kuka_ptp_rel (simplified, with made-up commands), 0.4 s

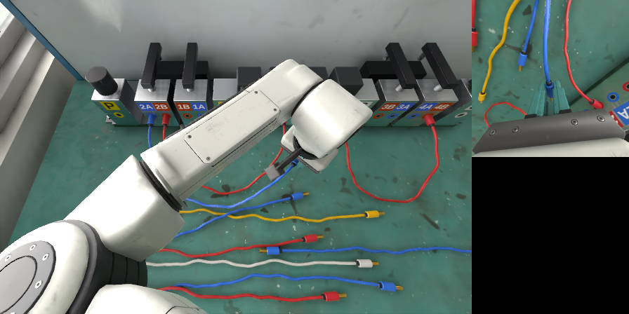R joints -75 76 102 122 -69 -78 -7, 681 45 97, 13 -10 -99, 67 74 1, 15. Torso joints 587. Base. Head 0 67. Camera 500 195 543, 39 0 -92, 0 -100 0

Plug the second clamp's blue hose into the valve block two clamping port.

PTP_REL {A1 0.73, A2 -0.45, A3 -4.75, A4 -3.70, A5 0.76, A6 -3.07, A7 -12.49}
GRIP(0.0)
